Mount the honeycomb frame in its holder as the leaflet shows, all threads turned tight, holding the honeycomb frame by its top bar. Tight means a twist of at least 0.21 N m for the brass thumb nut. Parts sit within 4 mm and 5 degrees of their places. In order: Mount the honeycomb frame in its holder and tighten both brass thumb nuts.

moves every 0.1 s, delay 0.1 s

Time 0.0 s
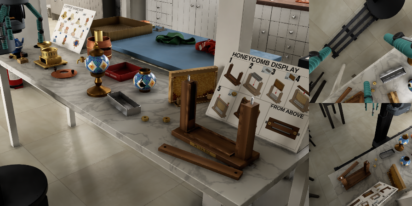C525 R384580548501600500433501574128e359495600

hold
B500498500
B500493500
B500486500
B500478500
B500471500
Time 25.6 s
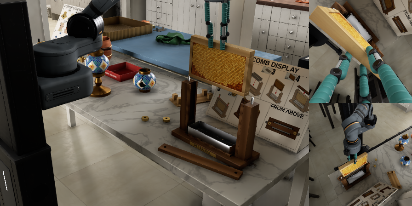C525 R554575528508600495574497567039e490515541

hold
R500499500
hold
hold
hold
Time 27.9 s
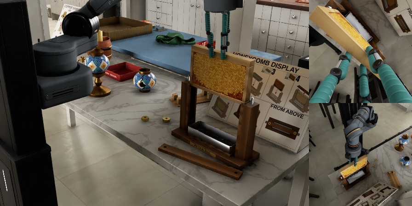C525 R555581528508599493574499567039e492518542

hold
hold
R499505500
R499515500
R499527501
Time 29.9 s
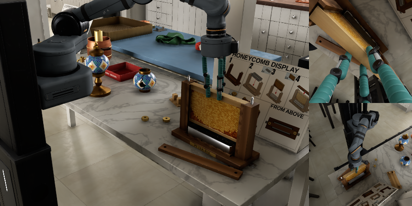C525 R555617528508599493574499567039e492533543

hold
R500498500500500500500
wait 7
R500497500500500500519
R500500500
hold
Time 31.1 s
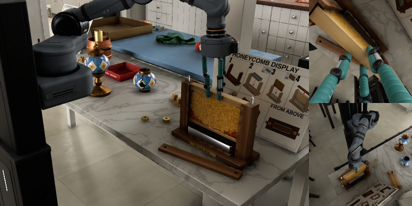C525 R555617528508599493574499567042e492533543

hold
hold
R499500500
hold
hold
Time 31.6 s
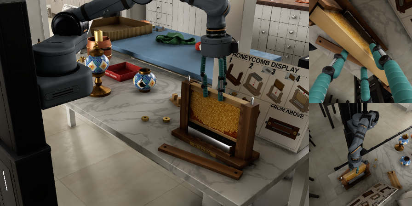C525 R555617528508599493574499567058e492533543

hold
hold
hold
R501501500
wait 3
R499491500
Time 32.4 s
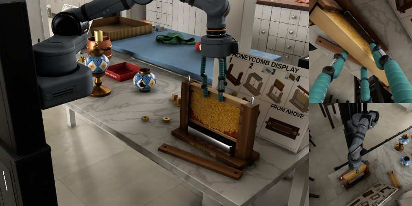C525 R555617528508599493574499567058e492533543

R498482499500500500522
R494477492500499501500
R488477484501497501500
R482485477502494502500
R479496473503492503500
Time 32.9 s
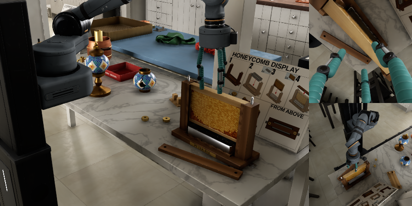C525 R550607522507600494571499571079e488526540

R482503476502493503500
R487507483502494503500
R489516485502494503500
R490527483501495502500
R490539482501496502500e502521487
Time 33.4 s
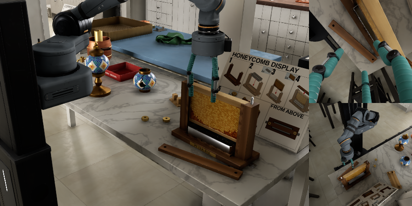C525 R542614512503600499562499579080e487527532

R491546483501496501500
R493552485501497501500
R495553487
R496553488500499500500
R497551489500499500500
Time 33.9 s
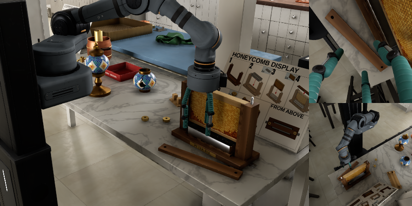C525 R539642504500600501558499581080e491542525

R498544492500499500500
R499537495
R500525498
R499515499
R500506500
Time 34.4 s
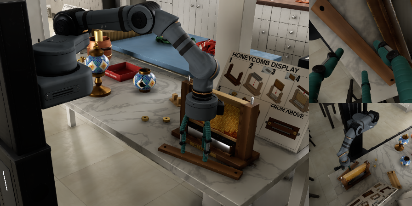C525 R538659501500600501557500582080e494553522

hold
hold
hold
R500505499
R501510499e501511499
R501512499
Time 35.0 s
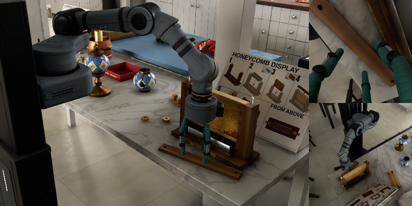C525 R538661501500600501557499582080e494555522

R500512499
R501510499499500500500
R500509500
R500506501
hold
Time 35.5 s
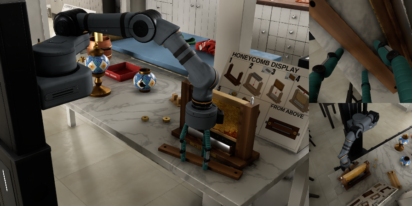C525 R539666501500600500557500582080e495559522

hold
hold
R500500500500500500466
hold
hold
hold
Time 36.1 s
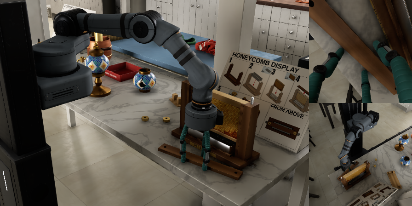C525 R539667501500600500557500582071e495559522

hold
hold
hold
hold
R500499500
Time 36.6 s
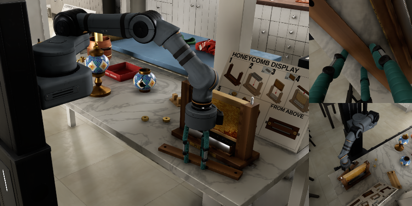C525 R539667501500600500557500582057e495559522

R500492500
R500485500
R500481500
R500483500
R500490500
